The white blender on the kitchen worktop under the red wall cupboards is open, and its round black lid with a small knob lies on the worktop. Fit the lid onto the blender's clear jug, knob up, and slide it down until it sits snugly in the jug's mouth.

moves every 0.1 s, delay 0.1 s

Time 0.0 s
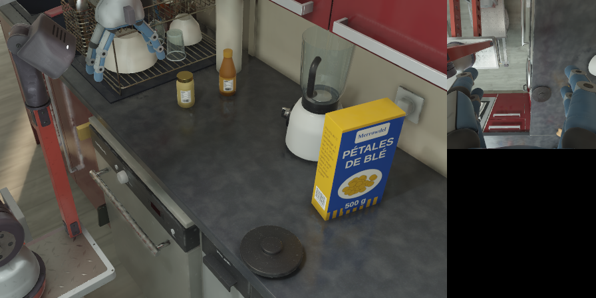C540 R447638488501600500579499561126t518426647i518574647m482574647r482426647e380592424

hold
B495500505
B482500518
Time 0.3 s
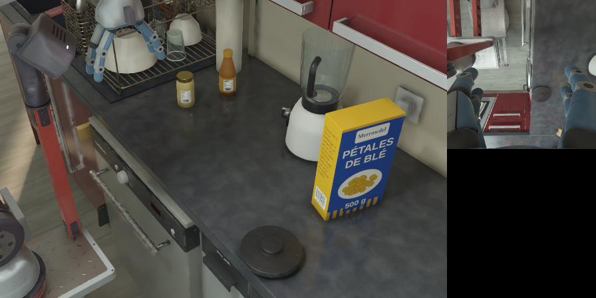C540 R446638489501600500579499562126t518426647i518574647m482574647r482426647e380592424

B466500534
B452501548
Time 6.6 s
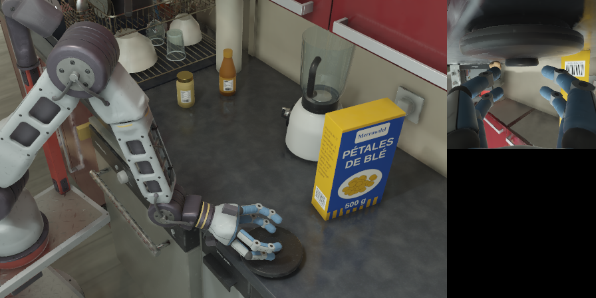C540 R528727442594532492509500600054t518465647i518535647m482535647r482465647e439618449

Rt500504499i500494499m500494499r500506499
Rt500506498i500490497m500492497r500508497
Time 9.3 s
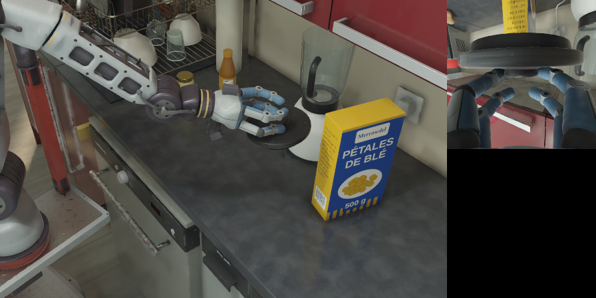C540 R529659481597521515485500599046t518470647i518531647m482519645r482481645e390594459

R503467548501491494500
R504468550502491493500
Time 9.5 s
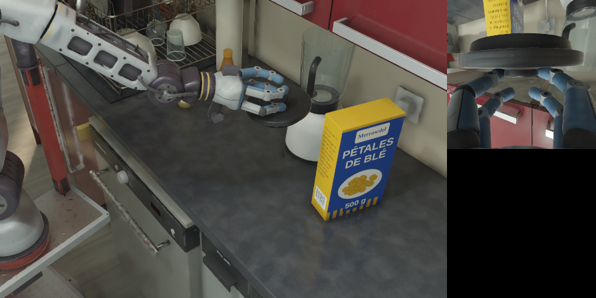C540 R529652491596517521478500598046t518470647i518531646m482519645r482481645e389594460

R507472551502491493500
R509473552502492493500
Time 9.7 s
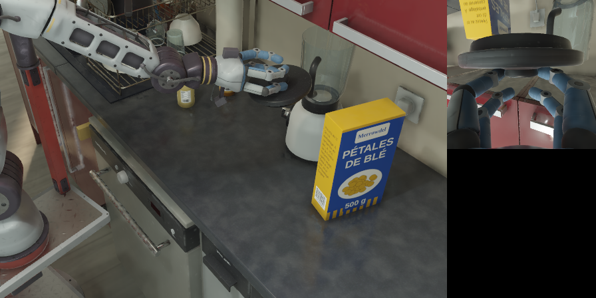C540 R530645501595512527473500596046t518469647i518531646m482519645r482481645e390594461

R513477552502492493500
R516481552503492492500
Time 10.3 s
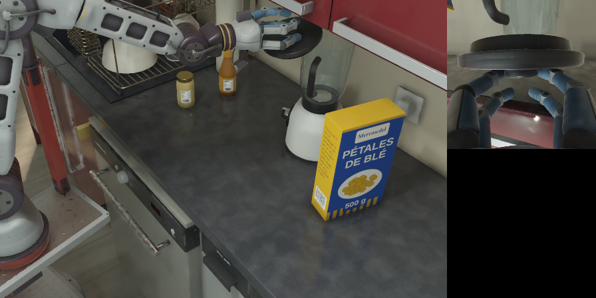C540 R539635530592497540460500592046t518470647i518531646m482519645r482481645e404599470

R508500510501498497500
R504501504
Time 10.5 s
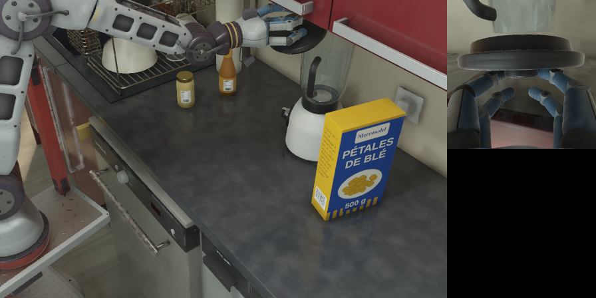C540 R542635534591494541459500591046t518470647i518531646m482519645r482481645e407600472

hold
hold
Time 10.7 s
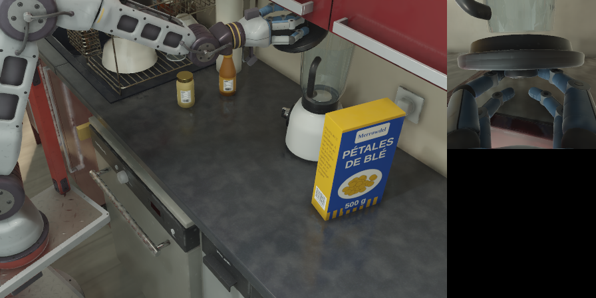C540 R542635534591493542458500591046t518470647i518531646m482519645r482481645e407600472

hold
R504499502501500498500
R510497504502500496500
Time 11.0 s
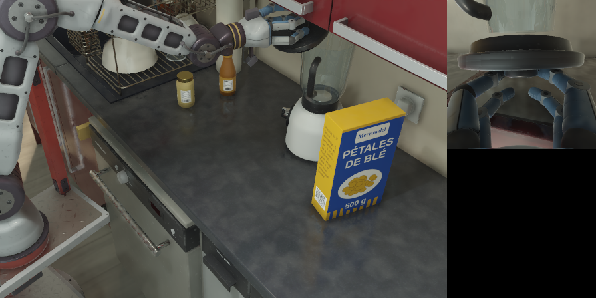C540 R542635534591493542458500591046t518470647i518531646m482519645r482481645e408601472

R518497508503500493500
R524496511504501492500
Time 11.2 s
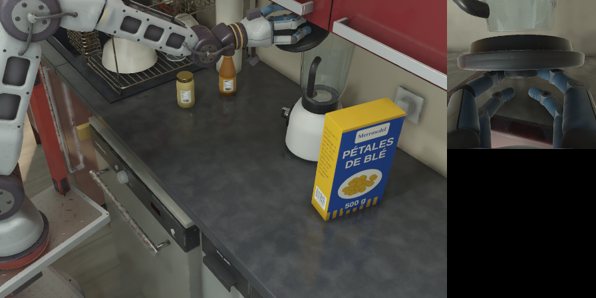C540 R545634535590489542458500591046t518469647i518531646m482519645r482481645e412602474

R529497513503500493500
R529497513502500495500t500509498i499488498
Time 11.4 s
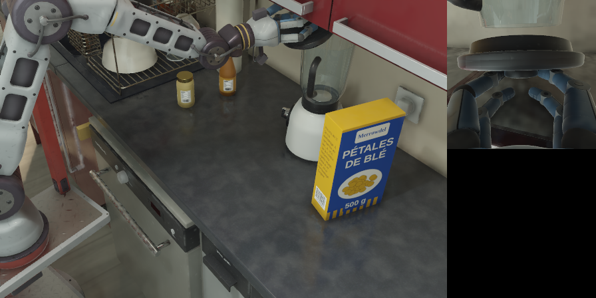C540 R552633538590482541459500591046t518470647i518531646m482519645r482481645e417606477

R525499511
R520502510500500500500
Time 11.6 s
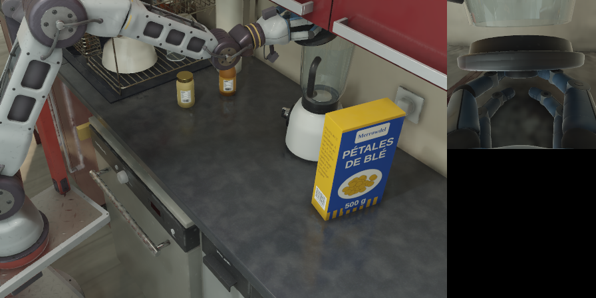C540 R556633540589480541459500591046t518470647i518531647m482519645r482481645e422609479

R514504506499500503500
R509506504498500505500
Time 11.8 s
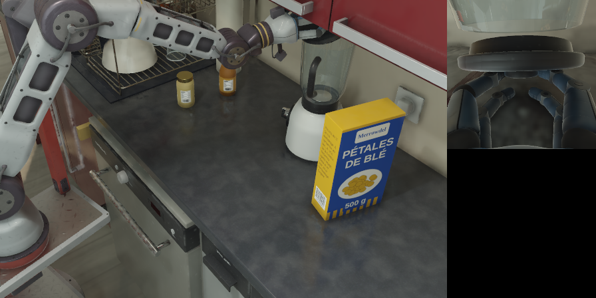C540 R560633542589481541458500591046t518470647i518531647m482519645r482481645e425611480

R504505502497500506500
R503505501497500507500
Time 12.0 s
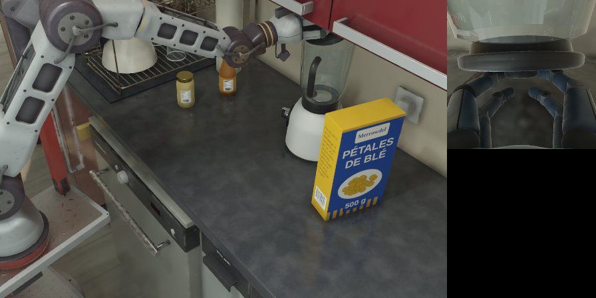C540 R561635543590486541459500591046t518470647i518531647m482519645r482481645e425611480

R503506501497500506500
R503506501498500506500
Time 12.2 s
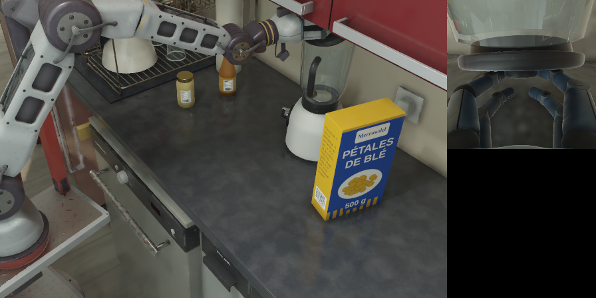C540 R562636543591490541459500591046t518470647i518531647m482519645r482481645e425611480

R503506502498500505500
R503505502498500505500
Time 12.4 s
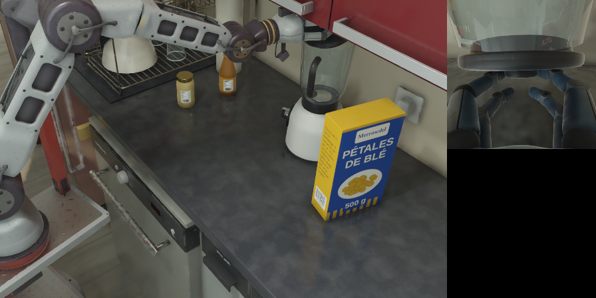C540 R563637543591495541459500591046t518470647i518531647m482519645r482481645e425611480

R504507502498500505500
R504506501498500504500
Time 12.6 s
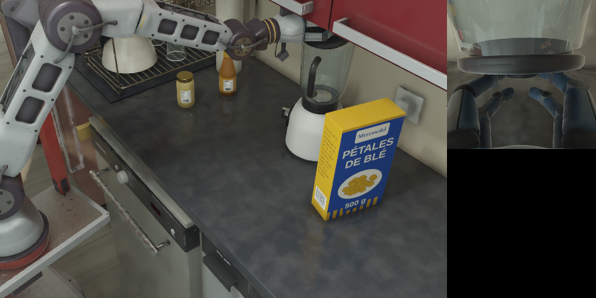C540 R563639543591498541459500591046t518470647i518531647m482519645r482481645e425611480

R504506501498500504500
R503505501498500504500
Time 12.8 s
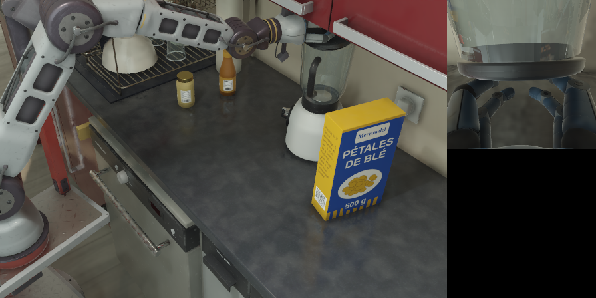C540 R564640544591501541459500591046t518470647i518531647m482519645r482481645e425611480

R503505502499500503500
R503505502499500503500
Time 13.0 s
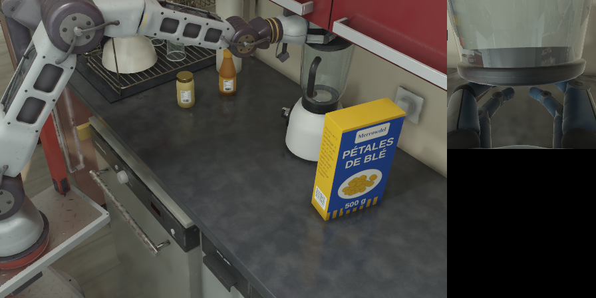C540 R565641544591504541459500591046t518470647i518531647m482519645r482481645e426612480

R503506501
R501506500499500502500
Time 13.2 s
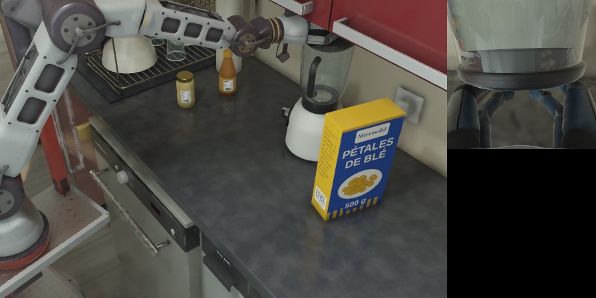C540 R565642544591506541459500591046t518470647i518531647m482519645r482481645e426612481

R501508500
R500508500
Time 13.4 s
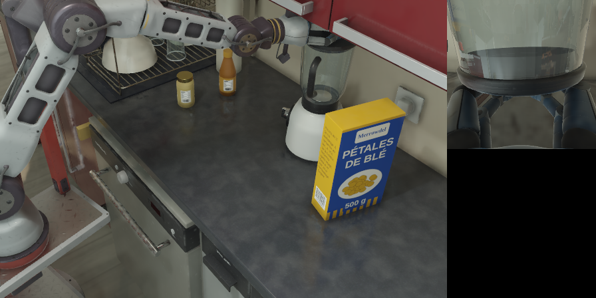C540 R565643544591507541459500591046t518470647i518531647m482519645r482481645e427612481

hold
R500508500
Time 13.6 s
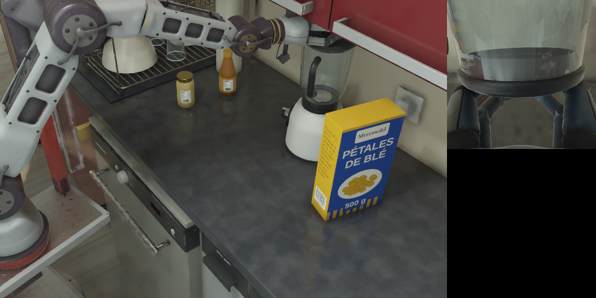C540 R565643544591506541459500591046t518470647i518531647m482519645r482481645e427612481

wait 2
R501506501t500504499i500494499
R501503501t501500500i500499500
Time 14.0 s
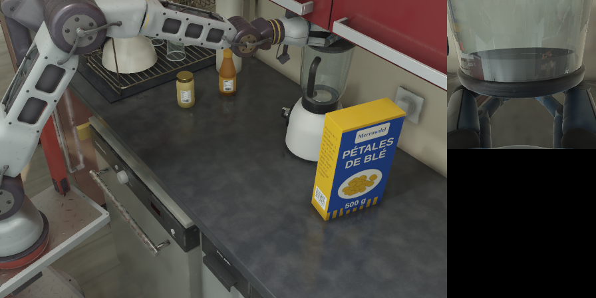C540 R565643544591506541459500591046t518470647i518531647m482519645r482481645e427612481

R500501500t500499500i500501500m500501500r500499500
R500498500
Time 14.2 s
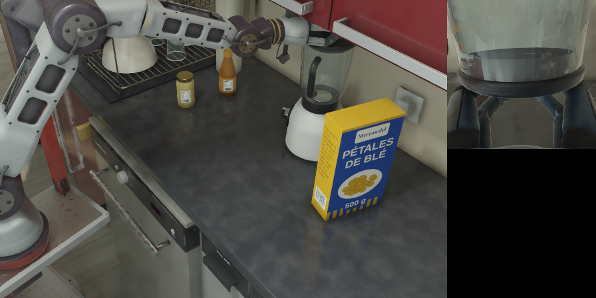C540 R566643544591507541459500591048t518469647i518532647m482519645r482481645e426612481

R500496500t500499500i500501500m500502500r500498500
R499494500t500499500i500501500m500502500r500498500
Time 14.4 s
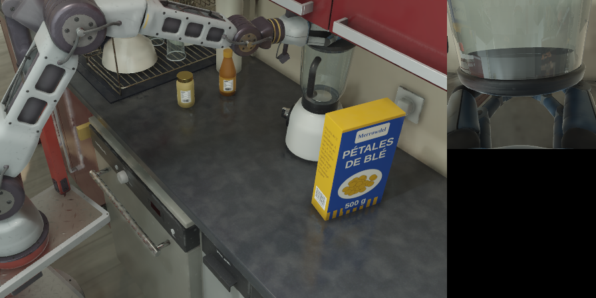C540 R566642544591507541459500591049t518468647i518533647m482520645r482480645e426612481

R493494497501500498500t500495500i500505500m500506500r500494500
R484496493501500497500t500492500i500508500m500514501r500486501
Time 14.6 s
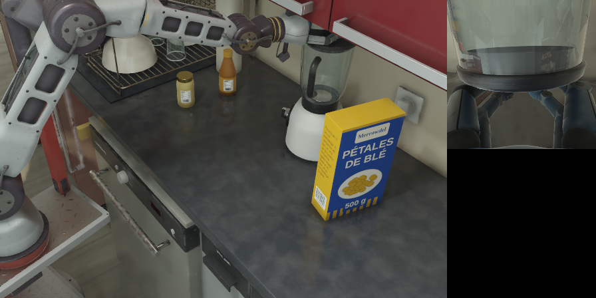C540 R565641544591507541459500591050t518467647i518533647m482521645r482479645e425611480

R472498487501500497500t500490500i500511500m500518502r500482502
R462498483501500497500t500489500i500511500m500519502r500481502
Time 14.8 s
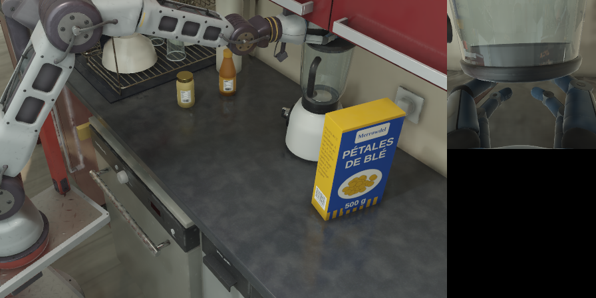C540 R561641542591505541459500591060t518462647i518538647m482528645r482472645e421608478

R455499479501500497500t501492500i500509500m500515501r500485501
R451500478501500498500i500505500
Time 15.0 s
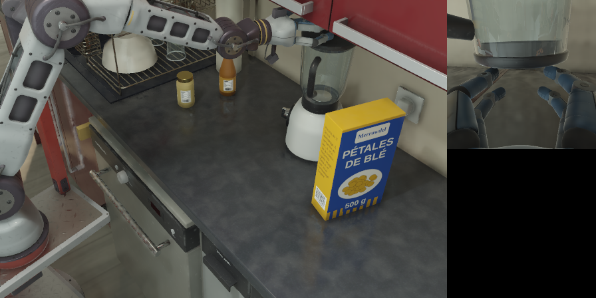C540 R553640539591502541459500591073t518456647i518545647m482540647r482460647e414604475

R449500477t500499500i500501500
R450500478
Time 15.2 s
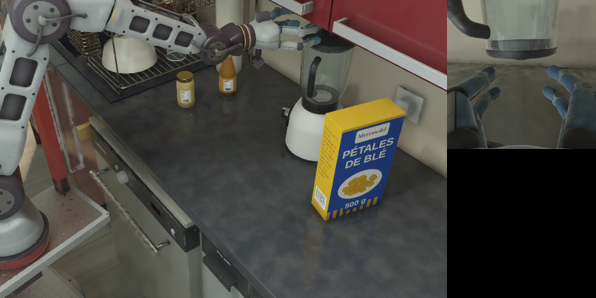C540 R543640534591501541459500591079t519453647i518548647m482545647r482455647e406600471

R454500480500500500500
R461500482
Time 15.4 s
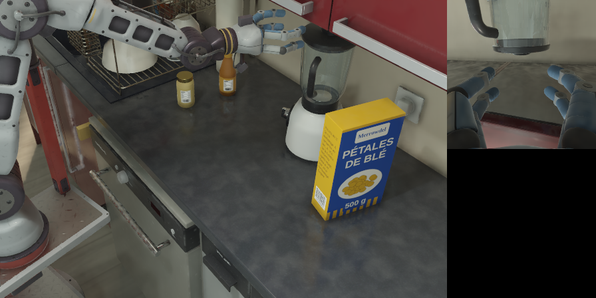C540 R531640529591500541459500591078t518453647i518547647m482546647r482454647e398597468

R471500487
R482500491
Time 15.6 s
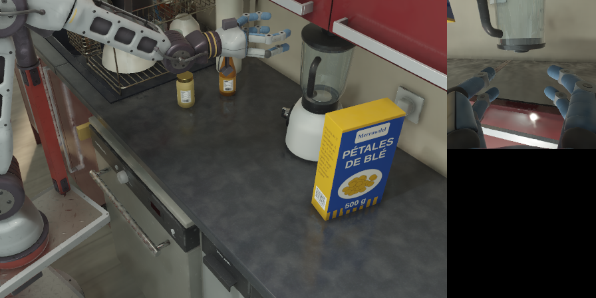C540 R525640526591500541459500591078t518453647i518547647m482546647r482454647e392595465

R491501497500500500500
R497500499
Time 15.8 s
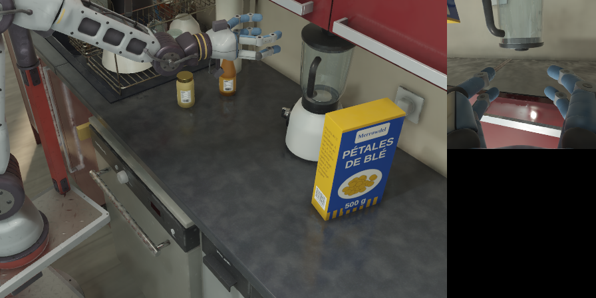C540 R522640524591500541459500591078t518453647i518547647m482546647r482454647e390595464

hold
hold
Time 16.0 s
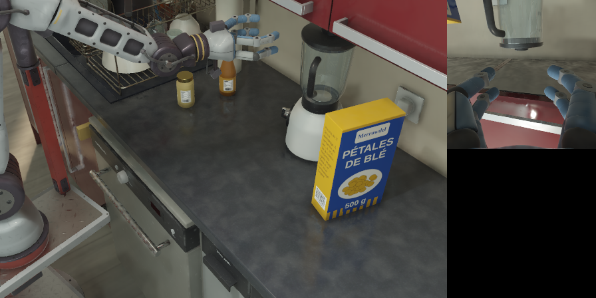C540 R522640525591500541459500591078t518453647i518547647m482546647r482454647e390595464

hold
hold
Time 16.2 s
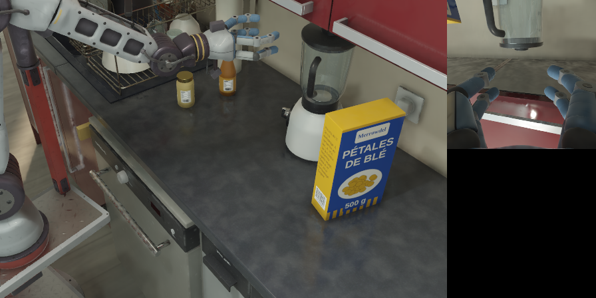C540 R522640525591500541459500591078t518453647i518547647m482546647r482454647e390595464

hold
hold
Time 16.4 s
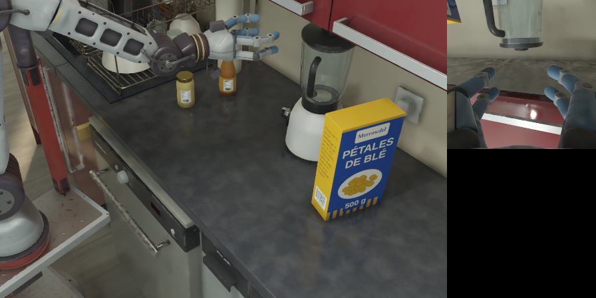C540 R522640525591500541459500591078t518453647i518547647m482546647r482454647e390595464

hold
hold
